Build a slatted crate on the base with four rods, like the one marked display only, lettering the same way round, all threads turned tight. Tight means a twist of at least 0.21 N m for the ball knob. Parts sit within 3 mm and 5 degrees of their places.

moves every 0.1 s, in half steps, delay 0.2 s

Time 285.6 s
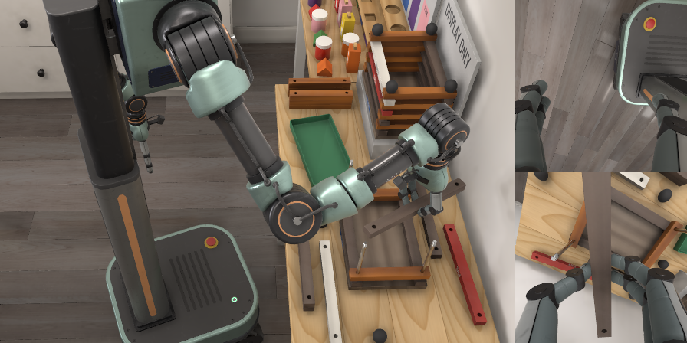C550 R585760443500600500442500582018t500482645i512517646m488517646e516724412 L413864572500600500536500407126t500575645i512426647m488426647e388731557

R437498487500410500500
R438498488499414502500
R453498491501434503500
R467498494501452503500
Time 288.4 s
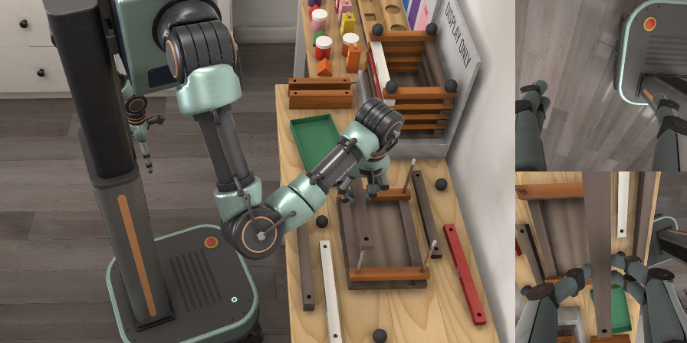C550 R558766454498600501400498497018t500482645i512517646m488517646e499730407 L413864572500600500536500407126t500575645i512426647m488426647e388731557

R499514502
R499512502
hold
hold
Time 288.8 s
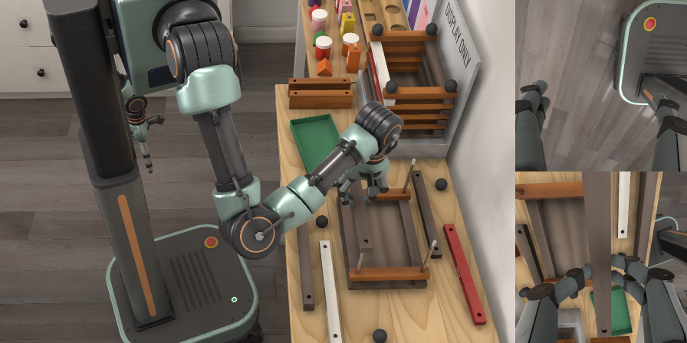C550 R558769454498600500400498497018t500482645i512517646m488517646e498730408 L413864572500600500536500407126t500575645i512426647m488426647e388731557

R498500499
hold
hold
hold
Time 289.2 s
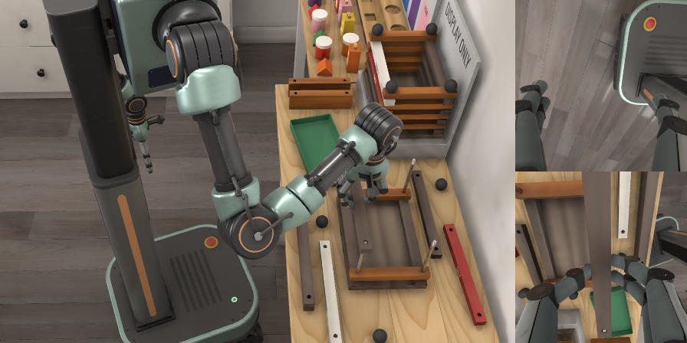C550 R558770454498600501400498497018t500482645i512517646m488517646e497731408 L413864572500600500536500407126t500575645i512426647m488426647e388731557

hold
R501498503t500527486i500477489
hold
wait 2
R500508500503500499500
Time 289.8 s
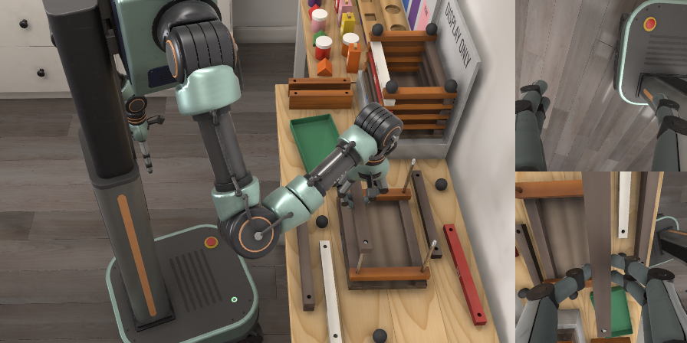C550 R558770454498600501400498497018t500482645i512517646m488517646e497731409 L413864572500600500536500407126t500575645i512426647m488426647e388731557

R500520500
R499536502
R499548502
R499566502
R500578500
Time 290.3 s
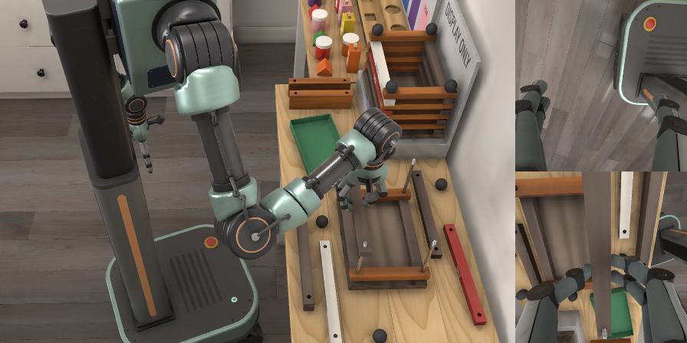C550 R558774454498600502400498497018t500482645i512517646m488517646e495732409 L413864572500600500536500407126t500575645i512426647m488426647e388731557

R500578500
R500564500
R499544502
R499528502
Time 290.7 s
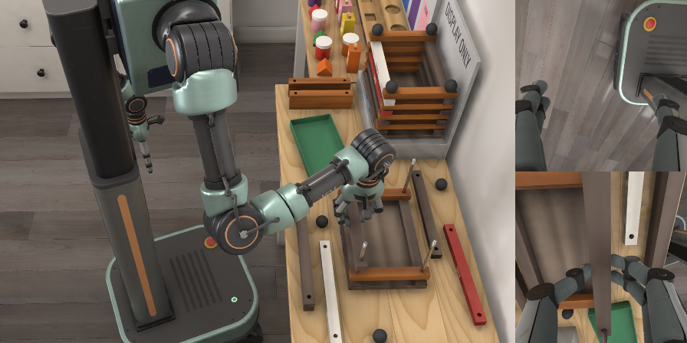C550 R558789454498600502400498497018t500482645i512517646m488517646e490737416 L413864572500600500536500407126t500575645i512426647m488426647e388731557

R499512502
hold
hold
Rt500521490i500482492m500482493
